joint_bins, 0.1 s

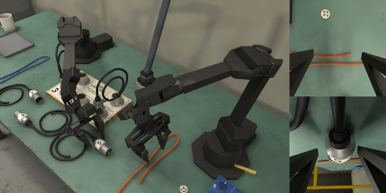R joints 54 50 58 42 40 -64, 378 127 39, -2 72 -69, -100 -4 -1, 54. L joints 30 -9 114 -11 83 -54, 316 366 157, -2 24 -97, 100 6 -1, 66. Camera 633 660 794, -50 -53 -68, -73 68 1

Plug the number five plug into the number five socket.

129 132 124 127 128 129 209 128 128 128 128 128 128 255
